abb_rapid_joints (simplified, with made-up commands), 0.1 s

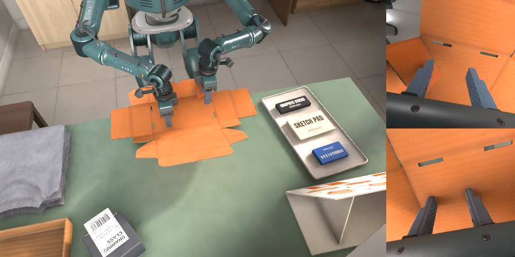R joints 83 15 -94 69 86 -82 -35, 540 -57 755, 1 1 -100, -100 0 -1, 44. L joints 63 25 -60 90 68 -103 -34, 490 98 791, 0 -8 -100, 100 0 0, 50. Torso joints 267. Base. Camera 1289 -56 1617, -62 7 -78, 18 98 -5
T_ROB_R: MoveAbsJ [82.8,14.9,-93.7,69.0,85.5,-81.9,-35.4], v10, fine, tool0;
T_ROB_R: g_MoveTo 44.5;
T_ROB_L: MoveAbsJ [63.3,24.7,-60.2,90.0,67.8,-102.8,-34.1], v10, fine, tool0;
T_ROB_L: g_MoveTo 50.1;
Set_torso [266.8];
Set_base [0.0,0.0,0.0];

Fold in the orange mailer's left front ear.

T_ROB_R: MoveAbsJ [81.7,15.0,-94.4,69.0,84.5,-80.3,-35.3], v100, fine, tool0;
T_ROB_R: g_MoveTo 44.3;
T_ROB_L: MoveAbsJ [66.6,23.2,-68.1,92.3,69.0,-102.4,-27.4], v400, fine, tool0;
Set_torso [264.5];
Set_base [0.1,0.0,0.0];
